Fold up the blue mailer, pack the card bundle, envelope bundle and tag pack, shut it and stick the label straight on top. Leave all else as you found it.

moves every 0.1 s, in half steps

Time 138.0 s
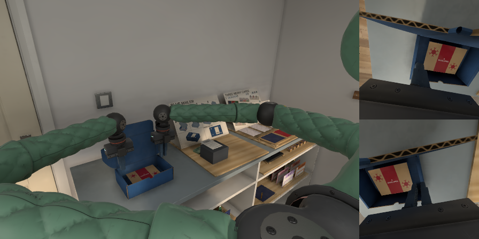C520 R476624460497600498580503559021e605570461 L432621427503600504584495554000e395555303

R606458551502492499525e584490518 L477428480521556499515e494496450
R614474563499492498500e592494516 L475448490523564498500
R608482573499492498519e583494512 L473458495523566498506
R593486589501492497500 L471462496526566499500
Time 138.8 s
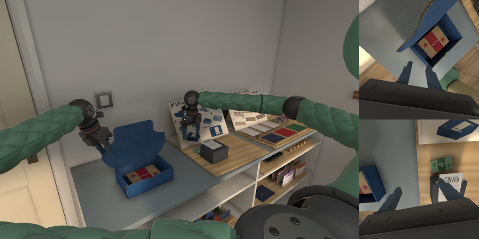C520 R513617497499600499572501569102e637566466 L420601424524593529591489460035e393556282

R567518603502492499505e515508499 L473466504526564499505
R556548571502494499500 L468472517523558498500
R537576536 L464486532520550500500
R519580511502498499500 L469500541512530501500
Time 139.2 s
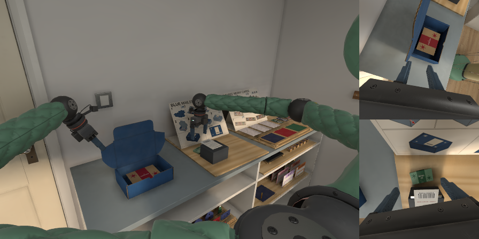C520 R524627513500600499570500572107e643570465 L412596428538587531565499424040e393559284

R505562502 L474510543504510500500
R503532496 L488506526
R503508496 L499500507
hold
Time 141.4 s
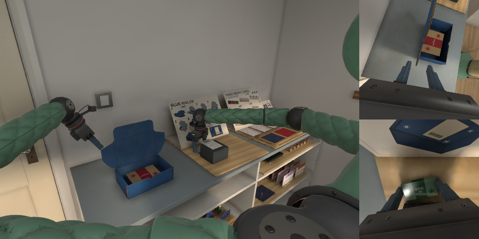C520 R524646514500600500569500572084e641578465 L409598434539587531561500421040e393560289

R453424509500504500500
R455404488501504502500e444462502
R462404456501506502500
R468418429500506500500
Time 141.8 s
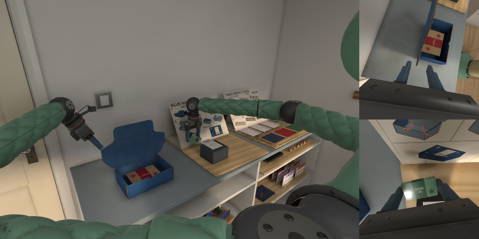C520 R514628512500600500572500570084e633570465 L408598434540587531561500421040e393560289

R475442406500506500500
R478462393500506500500e487490500
R477476387498506501500
R469480388497506499500
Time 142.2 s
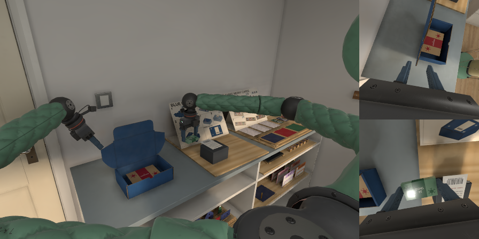C520 R508619490500600501575500566084e633566466 L409598434539587531561500421040e393560290

R451486397497506499500
R432492408498506501500e426506493
R415500419500506500500e404508488
R407504429500506500500e395510484
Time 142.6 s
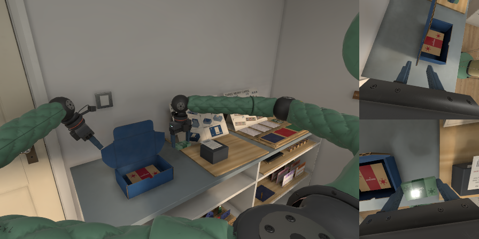C520 R494617470500600500578500563084e620566465 L408598434540587531561500421040e393560290

R404506433500506500500e388514478
R403504435501506502500e388512474
R404508437501504502500e392510469
R409516439501504502500e388516465
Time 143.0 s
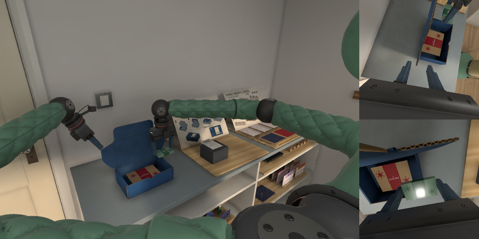C520 R472620456501600500580500560084e599567460 L408599434540587531561500421040e393560290

R414522445e398520462
R425526454e411520462
R443524465
R465518477
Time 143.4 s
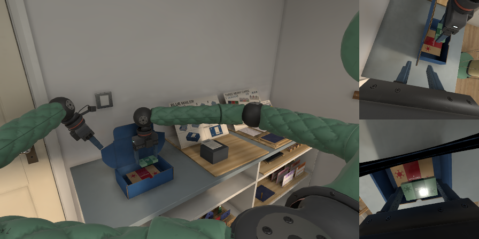C520 R455626446501600500581499559084e582570453 L408598434540587531561500421040e393560290

R483508488
R492502493
hold
hold
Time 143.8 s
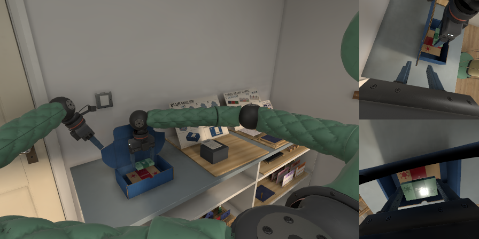C520 R452628444500600500581500559084e579571452 L409598434539587531561500421040e393560290

hold
R502518499
R501538502
R503550501
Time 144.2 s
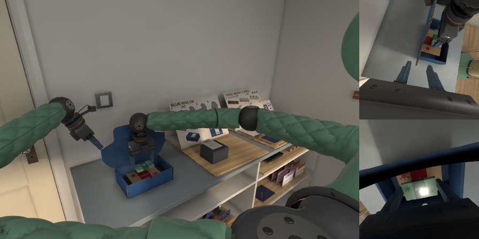C520 R451632444500600500581500559084e579574451 L408598434539587531561500421040e393560290

R502548499
R504538498
R504522498e484516490
R504510498e482508491
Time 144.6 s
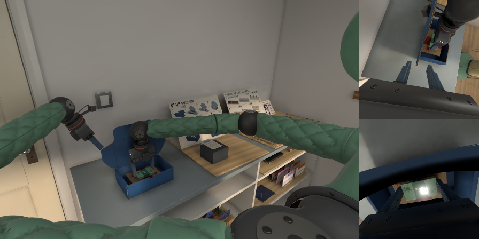C520 R451641445500600500581500559084e579578451 L408598434539587531561500421040e393560290

R504504498500500500514
R504502498
hold
hold
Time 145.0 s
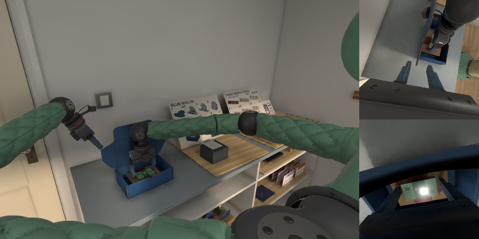C520 R451642445500600500581500559098e578578451 L409598434539587531561500421040e393560290

R502494499
R502488499
R504476498
R504442498500498500500
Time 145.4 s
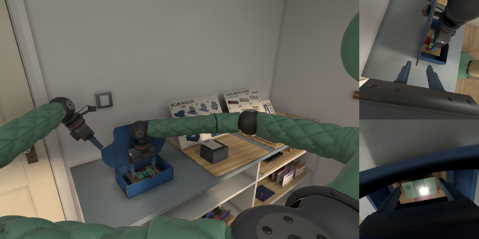C520 R451639445500600500581500559098e578577451 L408598434539587531561500421040e393560290

R503410501500492500486
R504396503504472500500e486444498
R504398505511450499471 L504498498
R505410506513440498500 L511512504
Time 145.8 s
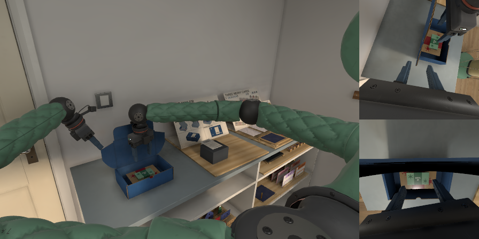C520 R452617446500600505563496578069e579565452 L409599434539587531561500421040e393560290

R507426506510440498486 L518528509
R505432506510438498500 L519536513e502512528
R505432506512438497485 L519534513500500500494e503512530
R507430506513438498500 L518526509e502510523
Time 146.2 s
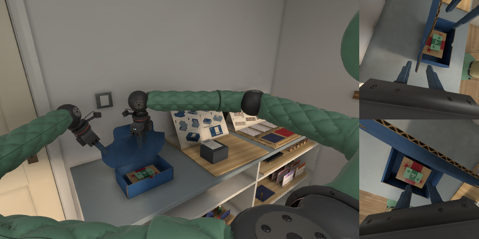C520 R452603447498599513521488597039e580555453 L412607437540587530561500421034e393562292

R507430506513438498485 L516520506500500500475e502510523
R507430506511438499500e498464496 Le505514520
R505432506511440499486e501464497 L504498500500500500486
R504430509513440498500e501470497 L502496499
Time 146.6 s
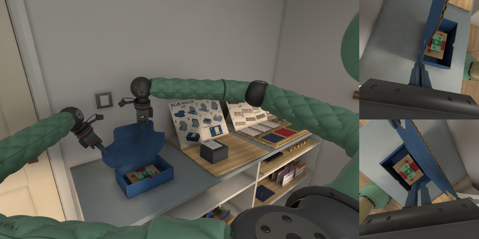C520 R453589449491598519475479595010e584545453 L413609437540587530561500421002e393563293

R501438515512440497491e493478494
R486446535508448498500e487482491
R475460554506460499500
R471478556504478500500
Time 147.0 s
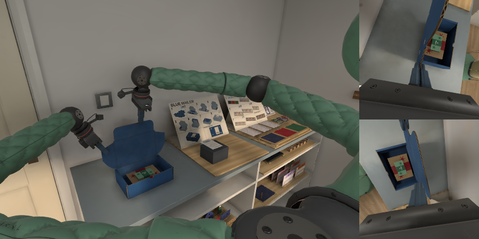C520 R449579458486597520444475579000e584540453 L413609437540587530561499421002e393563293

R473492546
R486500527 L502498499501500502500
R498498510
hold
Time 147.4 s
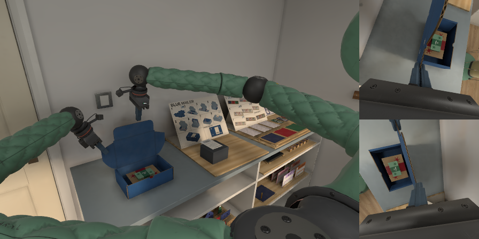C520 R446579463485597521443475578000e581540451 L413609437540587530561499421002e393563293

hold
R505502496
R505510496
R503512496
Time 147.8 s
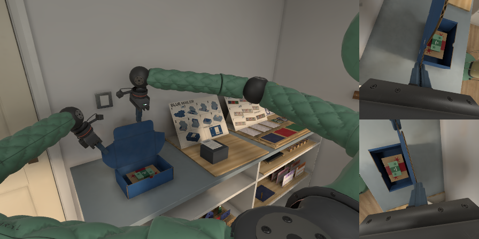C520 R446581462485597521443474578000e581541452 L413609437540587530561500421002e393563293

R505508496
R509504491
R514500487
R516502482
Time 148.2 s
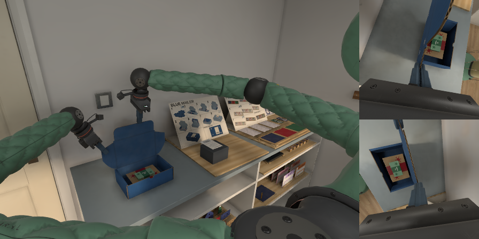C520 R448582460485597521443474578000e582542452 L413609437540587530561500421002e393563293

R518506478
R521508474e501508502
R522512472
R520518473
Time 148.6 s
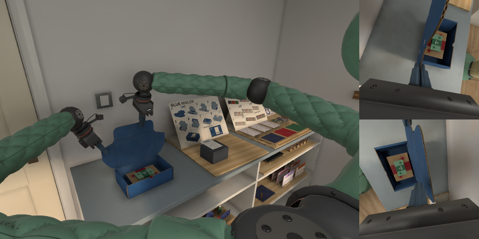C520 R451585455485597521443474578000e586542454 L413609437540587530561500421002e393562293

R521528474
R518534478
R516540482
R511544486
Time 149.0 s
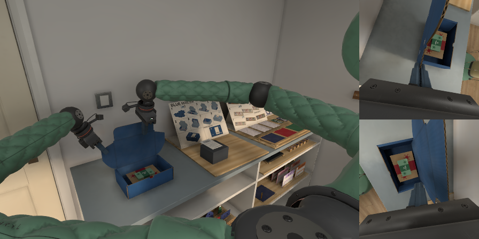C520 R454593451485597521444474578000e588547456 L413609437540587530561500421002e393562293

R507546492
R505546496e490528498
R503544501
R497536508
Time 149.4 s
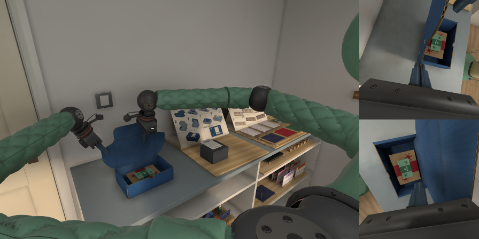C520 R455604451485597521443474578000e589551456 L413609437540587530561500421002e393563293

R495526509
R510500489
R533474467
R563450479499500503500
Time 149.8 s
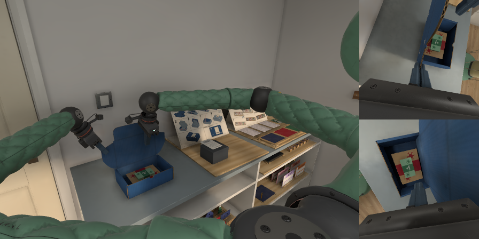C520 R458603448485597521443474578000e591553457 L413609437540587530561499421002e393563293

R584442509495500503514e573486523
R587452543478498510500e591514528
R582466570463498520531e609550530 L504498500
R570486586450498526500
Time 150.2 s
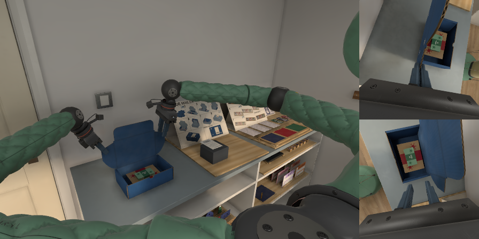C520 R476594458475597503445483582031e613554463 L413609437540587531561500421002e393562293

R553494592446496530509
R528506595453496527500
R499514587465498519500
R478516561480500509500
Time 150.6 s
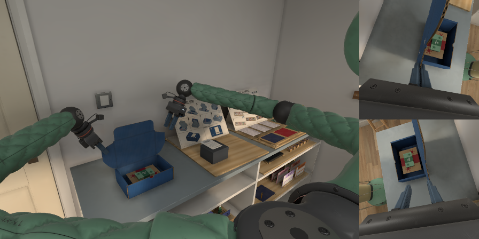C520 R479596477459587472445501583041e624571465 L413609437540587530561500421002e393562293

R473514537495500504500
R483506519
R495502509e472502498
Re479500499
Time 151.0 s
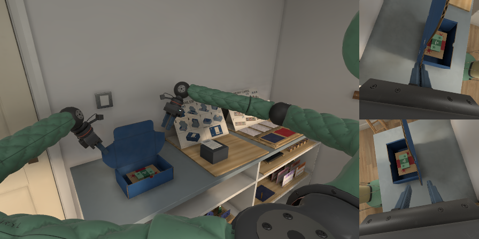C520 R476598482459587472444500583041e620573464 L413609437540587531561500421002e393562293

hold
R502496499
hold
hold
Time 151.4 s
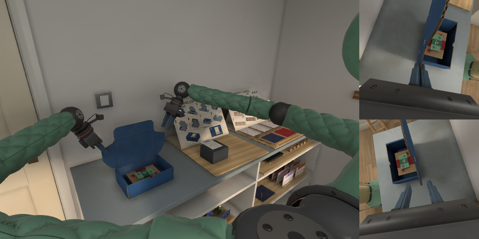C520 R476598482458587472445500583041e620572464 L413609437540587530561500421002e393563293

hold
R502460499509500496493
R498424496519500489482
R481402483530502484500e443406492 Le502504519
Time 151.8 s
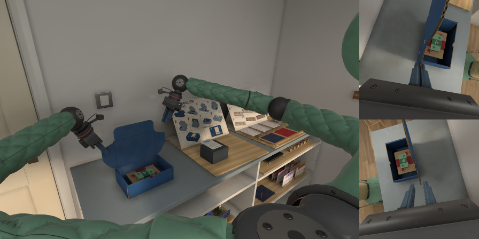C520 R475589481463591481445495583023e618566464 L413609437540587530561500421002e393562293

R459406469535502481490e417396484
R431428453537502480500e393410471
R413462442535502481494e373430461
R411494438532502483500e375454455
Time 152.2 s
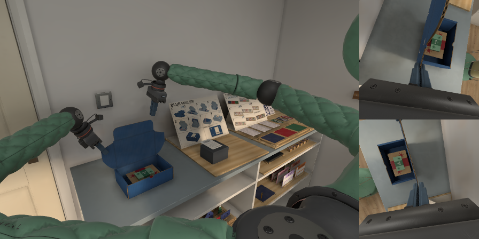C520 R458576471477597506444482581003e600546459 L413609437540587531561500421002e393562293

R420506443528502484495e385468453
R441516455523500489500e408486460
R462518467516500492500e430498469
R483514484
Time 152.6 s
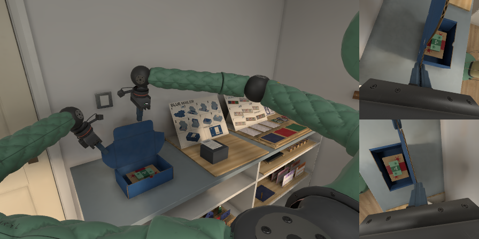C520 R446580462485597520443475578000e583539452 L413609437540587530561500421002e393562293

R497510495502500499500
R504508500
R504506498
hold
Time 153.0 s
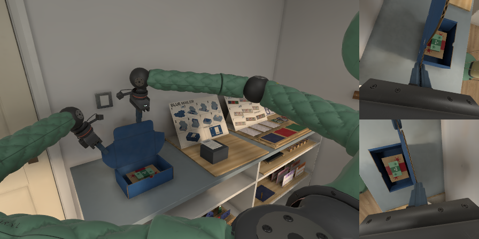C520 R446582462485597521443475578000e581540452 L413609437539587531561500421002e393562293

hold
hold
R505504496
R507504492
R510506489
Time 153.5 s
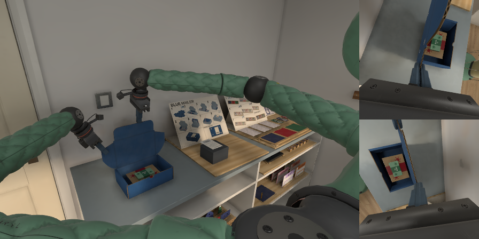C520 R447582462485597521443474578000e582540452 L413609437540587530561500421002e393562293

R513506485
R514508482500500500500 L503498501500500500500
R516510482
R518516478
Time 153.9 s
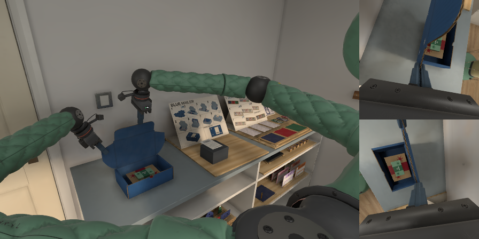C520 R449582459485596521443474578000e584541453 L413609437540587530561500420002e393562293

R519520475
R519528475
R519534475e499522503
R518544478e499524503
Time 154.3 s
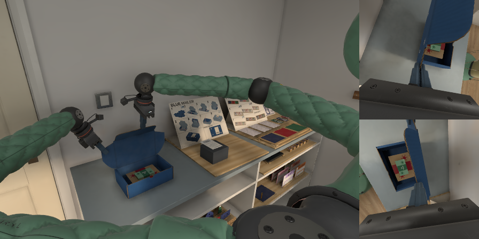C520 R453587453485597521443474578000e587542455 L413609437540587530561500421002e393562293

R516548482
R511552486
R506550490
R504550494
